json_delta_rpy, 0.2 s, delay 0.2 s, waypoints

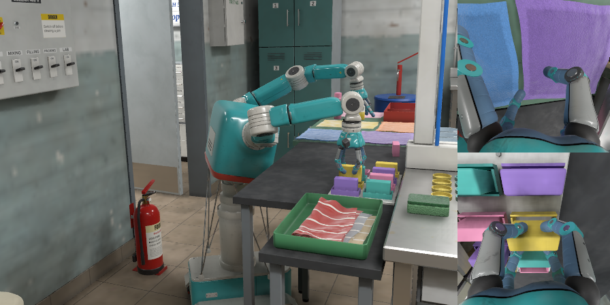R 275 -679 68, 0 0 -100, -23 97 0, 33, tips 0 -21 122, 22 0 122, 0 25 122, -25 0 122. L 612 42 111, 20 4 -98, 96 20 21, 43, tips 0 28 123, 97 0 108, 0 -29 123, -96 0 108. Base. Camera -312 -2133 509, 13 96 -24, 99 -14 -3

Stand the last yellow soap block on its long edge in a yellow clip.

{"right": {"position": {"x": -0.1, "y": 0.8, "z": -8.2}, "grip": 0.14, "thumb": {"thumb_x": 0.0, "thumb_y": 29.0, "thumb_z": -19.0}, "index": {"index_x": -40.0, "index_y": 2.0, "index_z": -32.0}, "middle": {"middle_x": 2.0, "middle_y": -42.0, "middle_z": -33.0}, "ring": {"ring_x": 42.0, "ring_y": 2.0, "ring_z": -33.0}}, "left": {"position": {"x": 0.1, "y": 0.2, "z": 0.3}, "rotation": {"roll": 0.0, "pitch": 0.4, "yaw": 0.1}, "thumb": {"thumb_x": 0.0, "thumb_y": 0.1, "thumb_z": 0.0}, "index": {"index_x": 1.1, "index_y": 0.0, "index_z": -0.2}, "middle": {"middle_x": 0.0, "middle_y": 0.5, "middle_z": -0.1}, "ring": {"ring_x": 0.3, "ring_y": 0.0, "ring_z": 0.2}}}
